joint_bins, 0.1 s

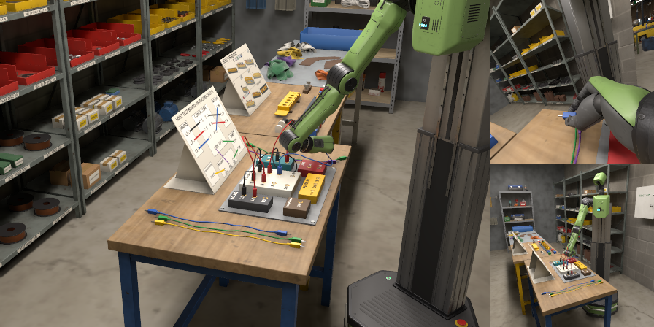R joints 25 14 19 -114 -134, 198 -349 873, -67 -50 -55, -68 71 18, 1, tips 14 35 125, 16 58 127, 7 45 63, -10 43 56. Torso joints 912. Base. Camera 1645 1123 1676, -54 -74 -40, -81 58 1

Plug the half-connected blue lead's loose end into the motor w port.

128 128 127 128 128 1 128 128 128 128 128 128 128 128 128 128 128 128 128 128 128 128
